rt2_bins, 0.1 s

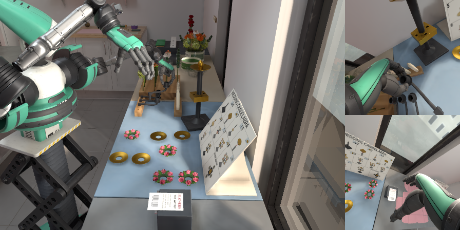R 451 -40 470, -1 0 -100, 100 0 -1, 96, tips 15 -12 123, 21 106 124, 4 106 125, -13 107 122, -28 104 102. L 321 580 196, -9 -7 -99, -83 -55 11, 19, tips 15 -30 124, 23 -65 125, 6 -63 125, -10 -43 56, -22 -42 51. Base. Camera 835 -762 743, -30 84 -46, 94 34 1

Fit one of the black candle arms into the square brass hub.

0 128 128 128 128 128 128 0 128 128 128 128 128 128 128 128 128 128 128 128 128 128 128 137 134 136 128 128 151 243 128 128 128 128 128 128 128 128 128 128 128 128 128 128 128 128 128 128
